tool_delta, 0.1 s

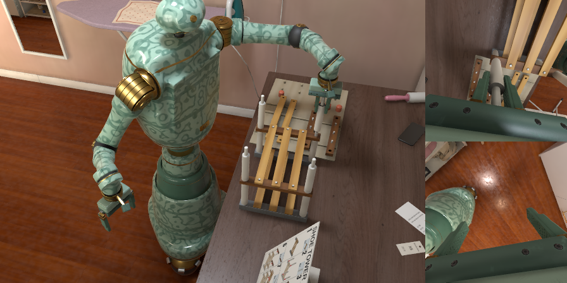R -363 1185 855, 0 100 0, -60 0 -80, 110. L 375 990 1182, 0 100 0, -96 0 28, 25. Base. Camera 1305, -2 70 72, 100 3 0

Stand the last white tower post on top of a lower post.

R500500500 L497501504501501500475 B500500500
